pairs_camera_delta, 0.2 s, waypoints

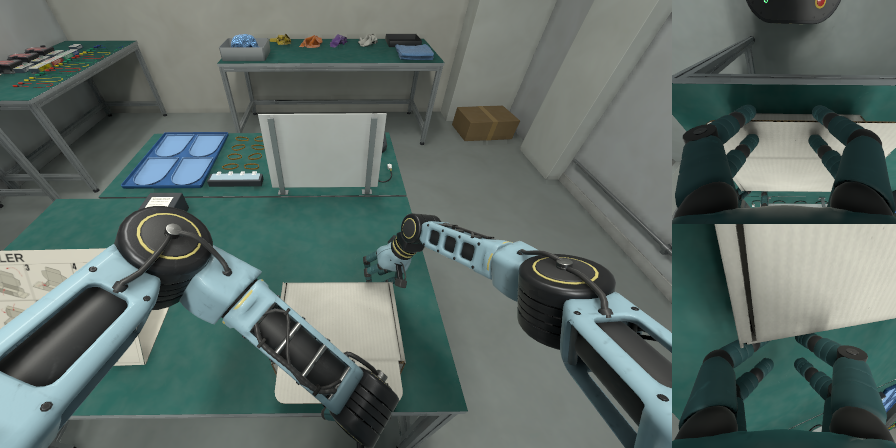R 109 143 797, -36 60 72, -93 -23 -28, 24, tips 19 -20 131, 19 19 131, -19 20 131, -19 -20 131. L 35 339 557, 0 50 87, -100 1 0, 58, tips 18 37 131, 19 -37 131, -19 -37 131, -19 37 131. Base. Head 0 45. Camera 748, 0 -71 -71

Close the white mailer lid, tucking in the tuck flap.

R: position x=+0 y=+0 z=+0 rotation rx=+0.0 ry=+0.1 rz=+0.0 grip=-1 thumb thumb_x=+0 thumb_y=+0 thumb_z=+0 index index_x=+0 index_y=+0 index_z=+0 ring ring_x=+0 ring_y=-1 ring_z=+0 | L: position x=+0 y=+27 z=+27 rotation rx=-0.5 ry=-0.1 rz=+0.2 grip=+1 thumb thumb_x=+0 thumb_y=+1 thumb_z=-1 index index_x=+0 index_y=-1 index_z=+0 middle middle_x=+0 middle_y=+0 middle_z=+0 ring ring_x=+0 ring_y=+1 ring_z=+0 | base forward=+0 left=+0 turn_left=+0.0 | head pan=+0.1 tilt=+0.1
